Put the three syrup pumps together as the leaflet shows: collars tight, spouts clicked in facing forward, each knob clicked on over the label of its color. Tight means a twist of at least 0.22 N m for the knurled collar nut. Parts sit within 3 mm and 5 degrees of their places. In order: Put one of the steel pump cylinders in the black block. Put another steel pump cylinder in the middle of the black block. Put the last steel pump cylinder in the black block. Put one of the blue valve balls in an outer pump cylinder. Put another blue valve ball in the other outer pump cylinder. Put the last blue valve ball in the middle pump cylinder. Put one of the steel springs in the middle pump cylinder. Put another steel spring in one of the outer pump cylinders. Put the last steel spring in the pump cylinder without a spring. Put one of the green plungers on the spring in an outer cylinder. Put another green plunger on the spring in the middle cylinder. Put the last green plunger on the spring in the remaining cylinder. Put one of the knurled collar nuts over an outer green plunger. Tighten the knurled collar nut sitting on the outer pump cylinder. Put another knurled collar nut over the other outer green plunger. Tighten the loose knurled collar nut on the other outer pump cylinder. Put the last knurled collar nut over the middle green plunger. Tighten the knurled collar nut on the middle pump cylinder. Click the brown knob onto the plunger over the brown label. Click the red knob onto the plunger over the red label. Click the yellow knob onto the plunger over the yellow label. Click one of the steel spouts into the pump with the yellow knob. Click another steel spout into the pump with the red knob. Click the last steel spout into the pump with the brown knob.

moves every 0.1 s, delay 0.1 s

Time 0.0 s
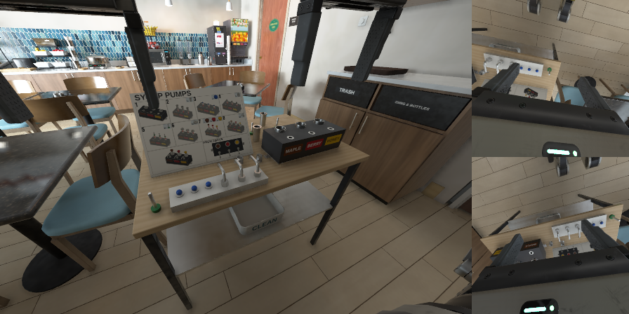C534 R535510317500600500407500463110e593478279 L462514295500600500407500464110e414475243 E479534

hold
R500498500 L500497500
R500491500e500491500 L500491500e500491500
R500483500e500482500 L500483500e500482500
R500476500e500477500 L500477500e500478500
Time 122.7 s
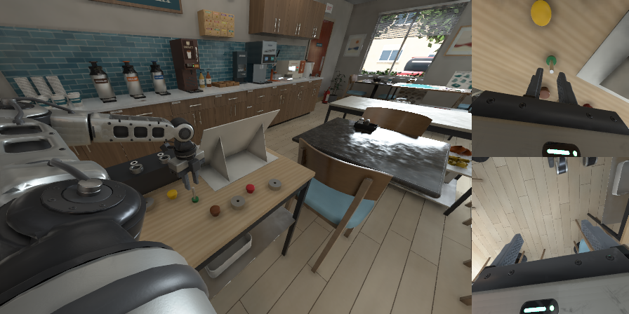C532 R594512228500600500433500574110e579479161 L460600360500600500559500581028e405526316 E548532

hold
L500508501
L501516502
L502519502
L501517501
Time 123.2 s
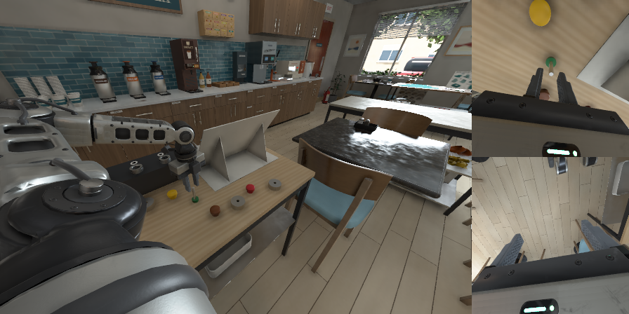C532 R594512228500600500433500574110e579479161 L460603360500600500559500581028e406527318 E548532

L500512500
L500507500
hold
hold
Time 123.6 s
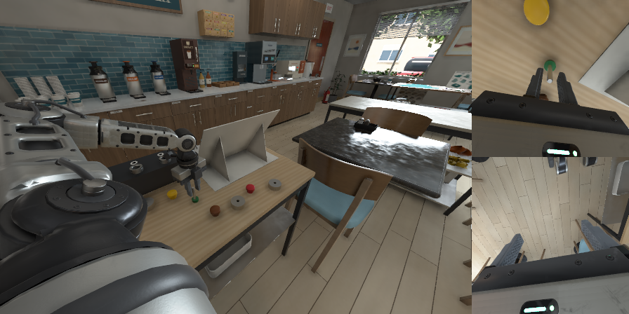C532 R594512228500600500433500574110e579479161 L461608361500600500559500581028e407528319 E548532

L500500500500500500472
hold
hold
hold
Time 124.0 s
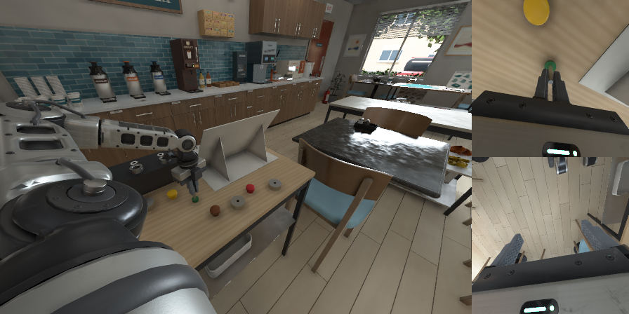C532 R594512228500600500433500574110e579479161 L461609361500600500559500581009e407528319 E548532

hold
hold
L495494501
L489487503
L480480505e490497486
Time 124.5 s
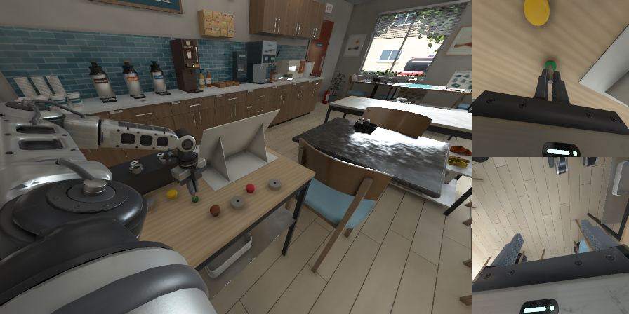C532 R594512228500600500433500574110e579479161 L460608361500600500559500581009e407527319 E548532

L473475508e488495482
L465472509
L460471510
L459471511
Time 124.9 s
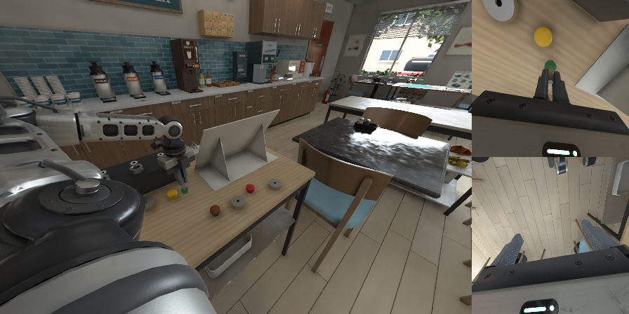C532 R594512228500600500433500574110e579479161 L449598364500600500559500581009e402524311 E548532

L459472512
L458473512
L457473512
L456474511
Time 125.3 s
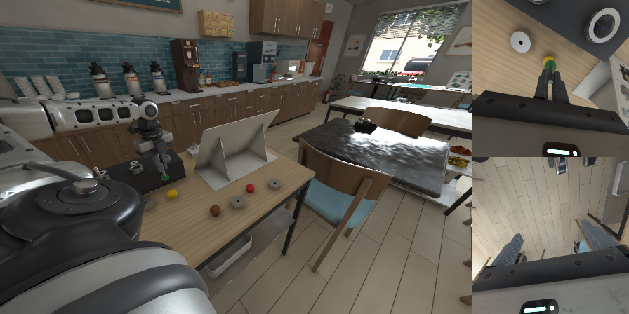C532 R594511228500600500433500574110e579479161 L433587368500600500559500581009e399521304 E548532

L456476511
L459480511
L463486510
L470493509
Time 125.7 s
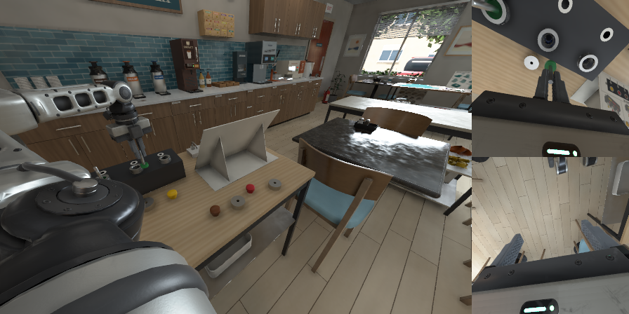C532 R594511228500600500433500574110e579479161 L412575373500600500559500581009e398520302 E548532

L478500507
L487505503
L495508501
L499506501
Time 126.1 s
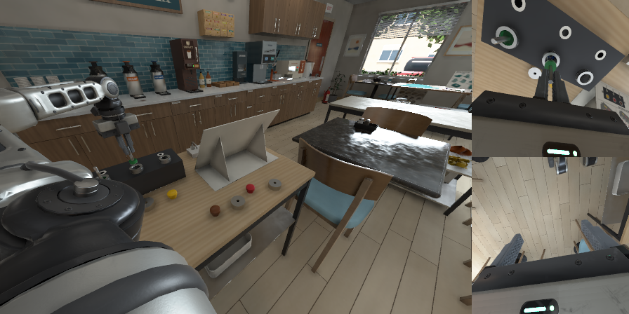C532 R594511228500600500433500574110e579479161 L403574376500600500559500581009e399520304 E548532

hold
L500500500
hold
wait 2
L501504500
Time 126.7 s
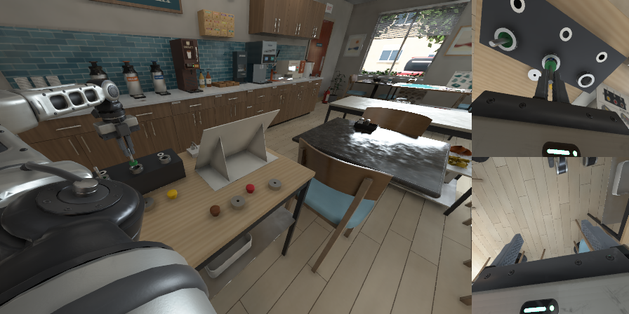C532 R594511228500600500433500574110e579479161 L402576376500600500559500581009e399521304 E548532

L502508500
L502509500
L501509501
L500511500
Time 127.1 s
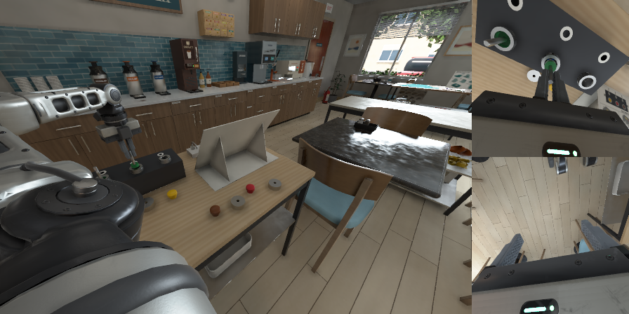C532 R594511228500600500433500574110e579479161 L402579376500600500559500581009e399521304 E548532

L500513500
L500511500
L500507500
L500503500
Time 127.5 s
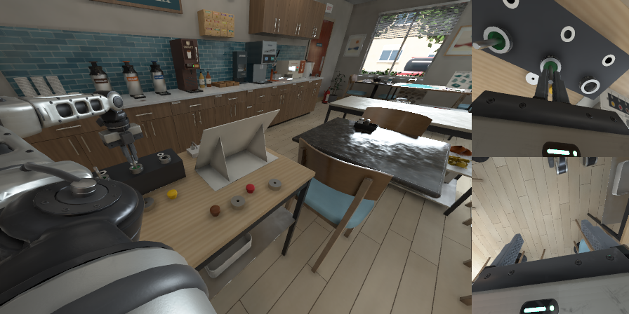C532 R594511228500600500433500574110e579479161 L403584376500600500559500581009e399522304 E548532

hold
hold
L500500500500500500510
hold
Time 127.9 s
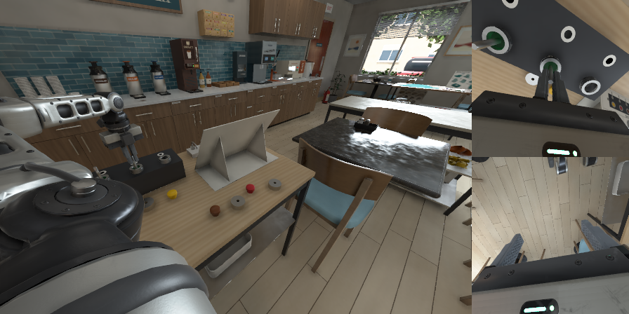C532 R594511228500600500433500574110e579479161 L403584376500600500559500581009e399522304 E548532

hold
hold
L500495500
L500486500
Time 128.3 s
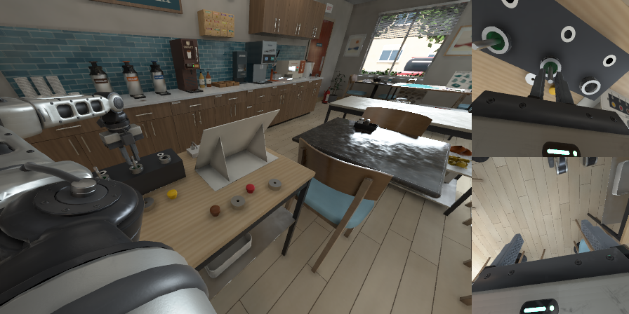C532 R594511228500600500433500574110e579479161 L403584376500600500559500581019e399522304 E548532

L499479502
L498475507502502502500
L497480516504505505509
L495490527507509508500
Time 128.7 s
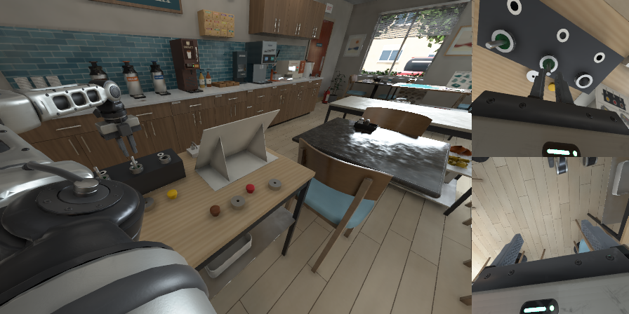C532 R594511228500600500433500574110e579479161 L402575378498600503561499579019e399521305 E548532

L493504540510512512500
L490517552514515515500
L489525557517517515500
L490529556518517514500
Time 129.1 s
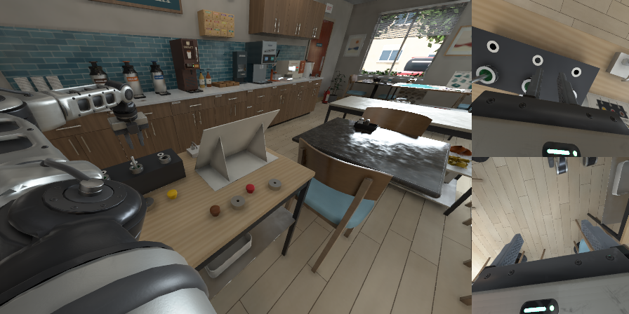C532 R594512228500600500433500574110e579479161 L398578397482596520575500566028e403523312 E548532

L492528549516515512500
L494525539514512509500
L496519529511509506500
L497512519507506504500
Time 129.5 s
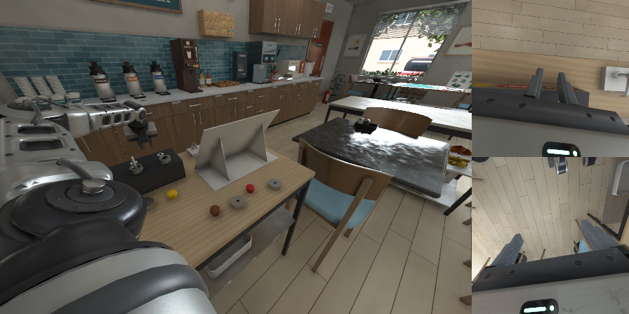C532 R594511228500600500433500574110e579479161 L395589416474586544587500550028e408528320 E548532

L499507511504503502500
L499503504502501501500
hold
hold
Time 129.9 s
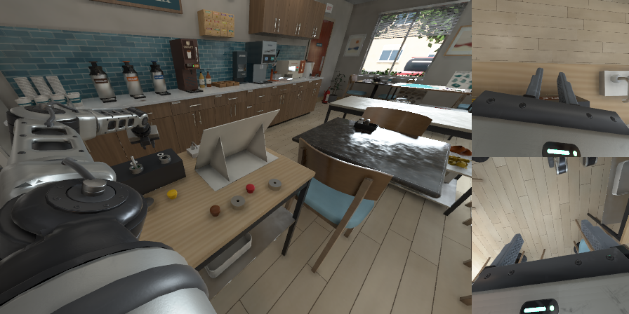C532 R594511228500600500433500574110e579479161 L395592420474583550589500546028e410530322 E548532

L500500500
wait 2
Le503492501
hold
Le504490502
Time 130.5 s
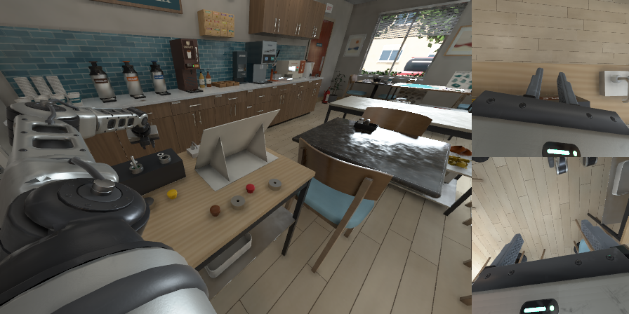C532 R594511228500600500433500574110e579479161 L395592420474583550589500546028e410528322 E548532

L501499501
Le505490503
Le506488503
Le507487503
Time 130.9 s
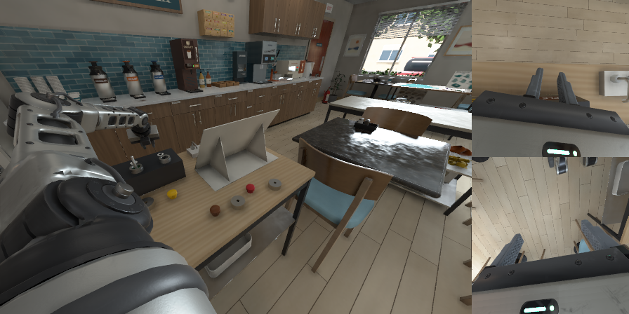C532 R594511228500600500433500574110e579479161 L395592420474583550589500546028e412525324 E548532

hold
Le507490503
Le508489504
Le509489505
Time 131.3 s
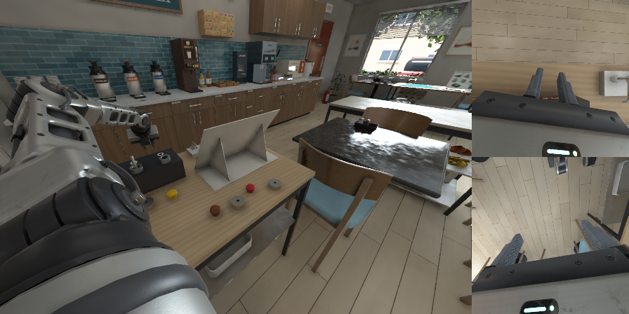C532 R594511228500600500433500574110e579479161 L395592420474583550589500547028e414520325 E548532

Le510489505
Le510490505
L501500500e510491505
Le510492505
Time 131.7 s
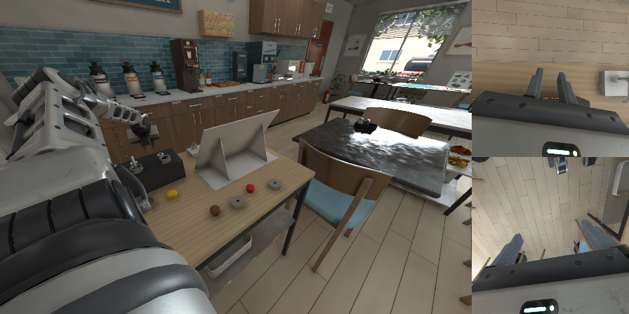C532 R594511228500600500433500574110e579479161 L395592420474583549589500546028e418516328 E548532

L500500500500501500500e511492505
Le511493506
Le511494506
Le511495505
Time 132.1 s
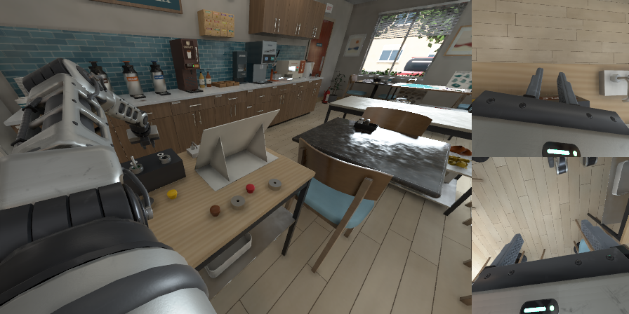C532 R594511228500600500433500574110e579479161 L395592420474583550589500546028e423513330 E548532

L501500500
hold
L500500500
hold
hold
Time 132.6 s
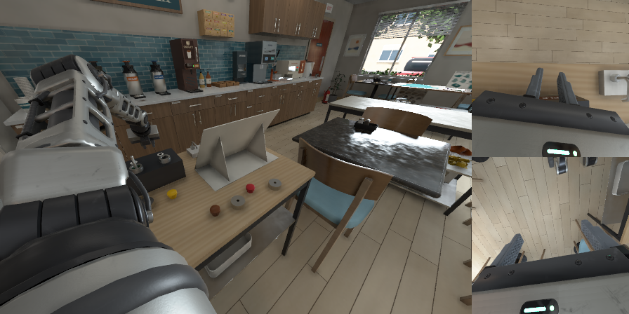C532 R594511228500600500433500574110e579479161 L395592420474583550589500546028e426511331 E548532

B502500500
B507500500
B516500499
B525500499
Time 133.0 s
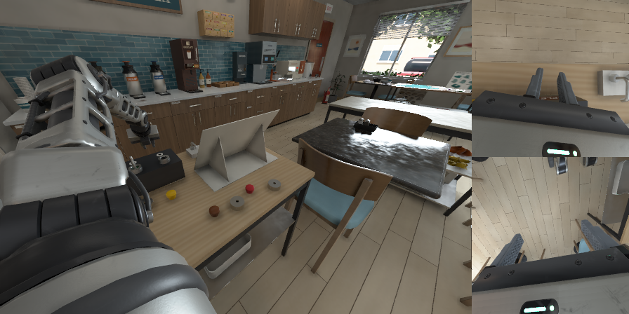C532 R594511228500600500433500574110e579479161 L395592420474583550589500546028e426511331 E548532

B534500499
B541500499
B548500498
B554500498
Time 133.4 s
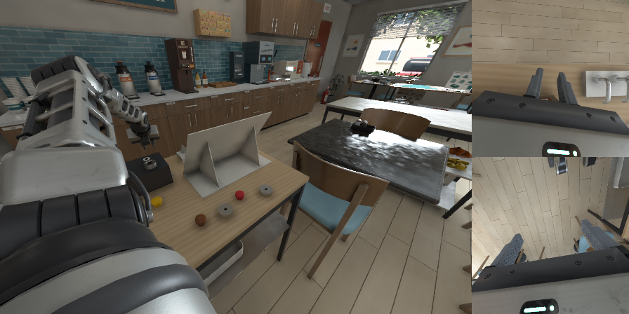C532 R594511228500600500433500574110e578479160 L395592420474583550589500546028e424511330 E548532

B560500498
B564500498
B567500498
B570500498
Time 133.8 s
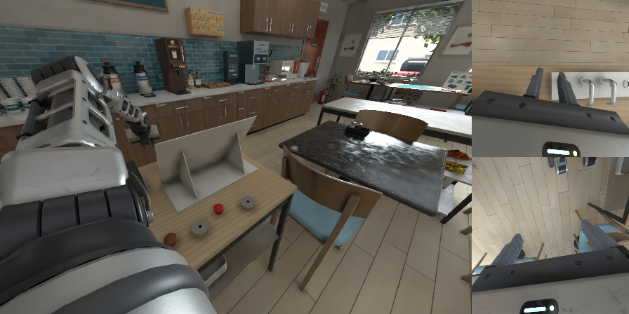C532 R594511228500600500433500574110e577479159 L395592420474583550589500546028e423511329 E548532

B571500498
B571500497
B570499497
B568499498
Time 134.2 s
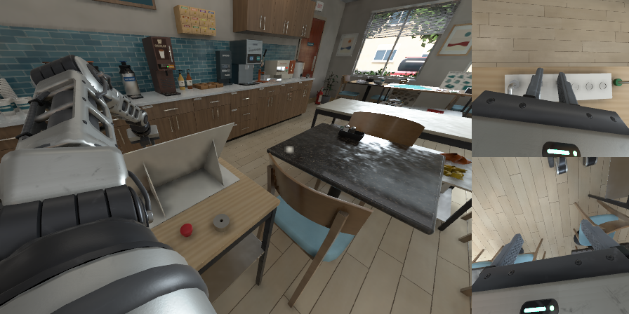C532 R594511228500600500433500574110e577479159 L395592420474583550589500546028e423511329 E548532

B565500498
B561500498
B556500498
B549500499
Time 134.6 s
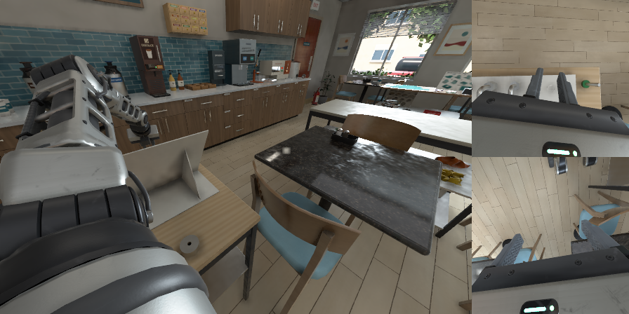C533 R594511228500600500433500574110e577479159 L395592420474583550589500546028e423511329 E548532

B543500499
B536500499
B528500499
B519500499
